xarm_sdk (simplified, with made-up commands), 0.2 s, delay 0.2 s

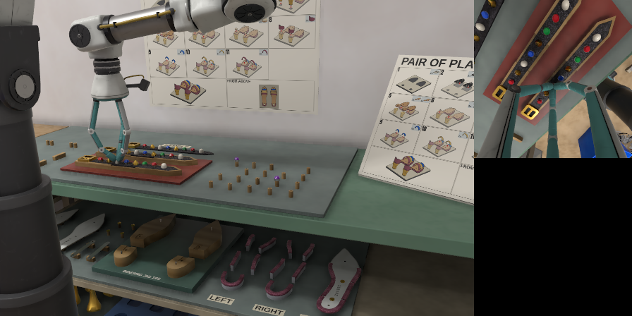R 394 96 46, 1 1 -100, -99 -17 -1, 0, tips 0 -6 199, 5 4 197, -6 3 198. Base. Camera -457 -574 361, 88 37 -30, 38 -93 -3
arm.set_servo_cartesian([393.9, 96.2, 45.7, -179.6, 0.2, -80.4])
arm.set_gripper_position(2)
arm.move_thumb(0.0, -6.1, 198.7)
arm.move_index(5.4, 4.1, 197.4)
arm.move_middle(-6.3, 2.6, 198.1)
base.move(0.0, 0.0, 0.0)

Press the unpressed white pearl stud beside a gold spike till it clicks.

arm.set_servo_cartesian([393.6, 95.9, 29.3, -179.9, 0.1, -80.5])
arm.set_gripper_position(0)
arm.move_thumb(0.0, 2.9, 198.1)
arm.move_index(-2.6, -5.0, 197.9)
arm.move_middle(8.3, -2.2, 195.9)
base.move(-0.2, 0.0, 0.0)
